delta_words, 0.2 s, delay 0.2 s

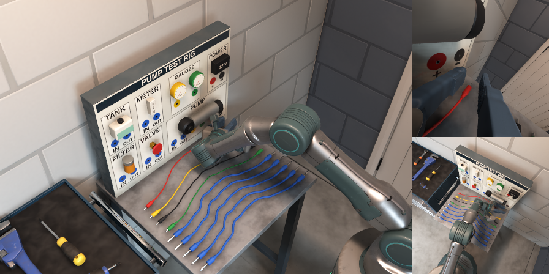R 95 1130 1187, 39 30 87, 92 -12 -37, 30. Base. Camera 2057, 0 71 70, 100 0 0

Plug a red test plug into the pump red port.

R left 10 down 16 away 1 tipaway 0 close 8 B500500500
